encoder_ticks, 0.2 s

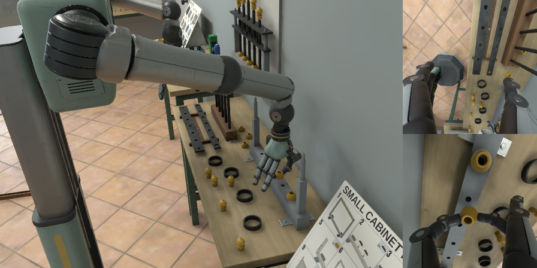R joints 68 -12 -109 26 -66 3 -71, 582 0 855, -4 -1 -100, -92 -38 4, 25, tips 0 -23 129, 23 84 143, 0 19 131, -23 79 145. L joints 71 91 -88 125 -75 -10 -57, 332 445 1031, 0 0 -100, 100 1 0, 126, tips 0 76 145, 23 -74 147, 0 -74 147, -23 -74 147. Torso joints 910. Base. Camera 178 -1009 1618, 14 87 -48, 98 -20 -8
2818,1916,809,2344,1295,2085,1244,25,0,-23,129,23,84,143,0,19,131,-23,79,145,2858,3080,1041,3467,1190,1935,1403,126,0,76,145,23,-74,147,0,-74,147,-23,-74,147,910,0,0,2048

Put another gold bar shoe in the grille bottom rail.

2820,1934,820,2377,1293,2070,1255,10,0,-15,126,23,89,140,0,8,126,-23,79,145,2858,3080,1041,3467,1191,1935,1403,126,0,76,145,23,-74,147,0,-74,147,-23,-74,147,910,0,0,2048
